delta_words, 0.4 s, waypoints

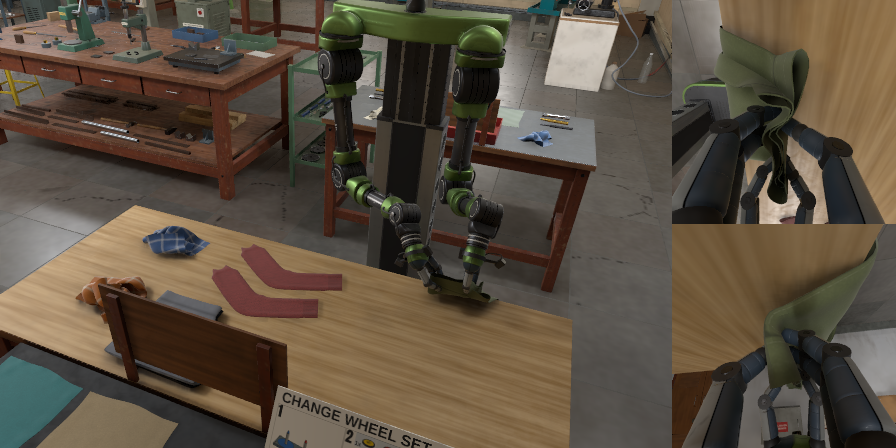R 338 976 1230, 60 76 -26, 41 -1 91, 0, tips 0 -9 146, 12 6 147, -12 7 148. L 415 960 1195, 0 100 0, -42 0 -91, 0, tips 0 3 143, 12 -11 147, -12 -10 148. Base. Camera 1832, 2 53 85, 100 -3 0

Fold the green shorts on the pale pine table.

R right 0 tipaway 0t500530481i500476486m500473485 L right 0 tipaway 0t500476484i500523488m500526486
